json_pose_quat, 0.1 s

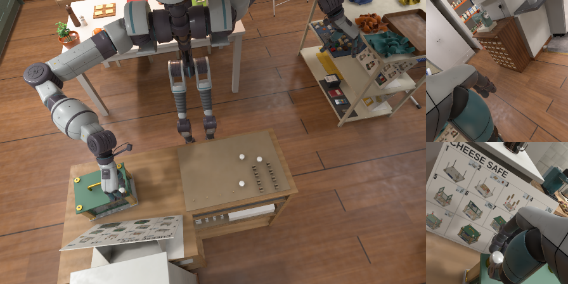R 746 -344 186, 0 2 -100, 99 -15 0, 18, tips 21 37 153, 34 75 155, 9 76 155. L 267 739 409, 0 1 -100, -38 -92 -1, 119, tips 22 14 152, 30 -130 154, 6 -130 154. Base. Camera 1173 58 1210, -52 3 -86, 12 99 -4
{"right": {"position": [0.746, -0.344, 0.186], "rotation": [0.006, -0.759, -0.651, -0.005], "gripper": 0.018, "thumb": [0.021, 0.037, 0.153], "index": [0.034, 0.075, 0.155], "middle": [0.009, 0.076, 0.155]}, "left": {"position": [0.267, 0.739, 0.409], "rotation": [0.005, -0.981, 0.194, 0.003], "gripper": 0.119, "thumb": [0.022, 0.014, 0.152], "index": [0.030, -0.130, 0.154], "middle": [0.006, -0.130, 0.154]}, "base": [0.000, 0.000, 0.000]}

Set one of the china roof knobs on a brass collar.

{"right": {"position": [0.745, -0.343, 0.186], "rotation": [0.003, -0.880, -0.475, 0.001], "gripper": 0.004, "thumb": [0.021, 0.050, 0.150], "index": [0.032, 0.068, 0.153], "middle": [0.008, 0.069, 0.152]}}
